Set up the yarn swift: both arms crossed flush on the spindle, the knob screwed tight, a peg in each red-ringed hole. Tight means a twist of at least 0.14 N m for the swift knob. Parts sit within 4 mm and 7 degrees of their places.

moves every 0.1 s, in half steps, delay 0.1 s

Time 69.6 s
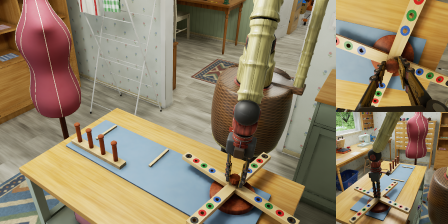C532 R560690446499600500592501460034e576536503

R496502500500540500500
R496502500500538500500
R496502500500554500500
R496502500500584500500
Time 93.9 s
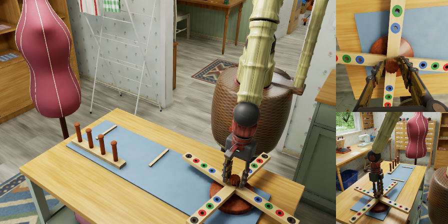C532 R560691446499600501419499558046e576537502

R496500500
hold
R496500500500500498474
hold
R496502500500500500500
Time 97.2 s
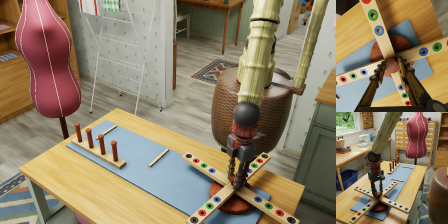C532 R560692446499600502538502408034e576537501

R496502500500540500500
R496502500500532500500
R496500500500528500500
R496500500500524500500
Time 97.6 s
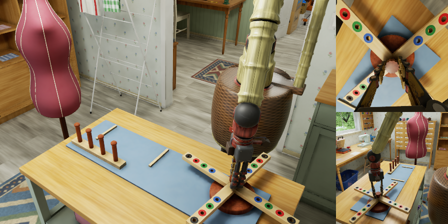C532 R560692446499600502506502400034e576537501

R494500499500518500500
R494500499500512500500
R494500499500510500500
R496500500500510500500
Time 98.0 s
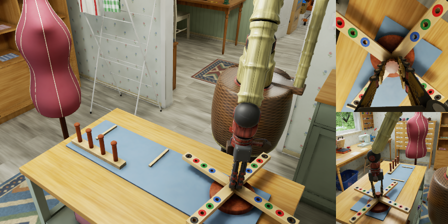C532 R560692446499600502492502400034e576537501

R496500500500510500500
R496500500500510500500
R498500500500500500500
hold
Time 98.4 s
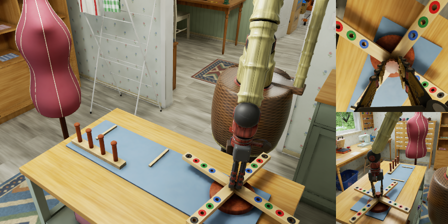C532 R560692446499600502486502401034e576537501

hold
hold
hold
R496500500500498500514
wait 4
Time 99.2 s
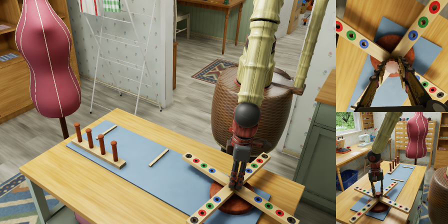C532 R560692446499600502487502401034e576537502

hold
hold
hold
hold
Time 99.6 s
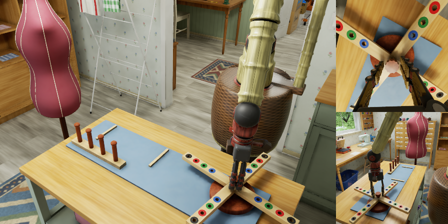C532 R560691446499600502488502401048e576537502

hold
R494470501500498500500
R485440506500496502497
R451430518497492506500
R415448538499488508500
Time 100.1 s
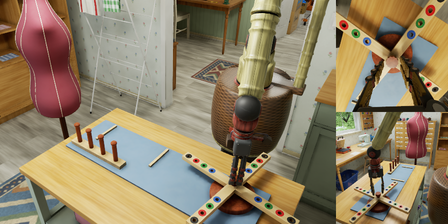C532 R559684446498600501490501401048e577533505

R392466546499484510500
R384478547501484510500
R386488547501484512500
R385492549499484512500
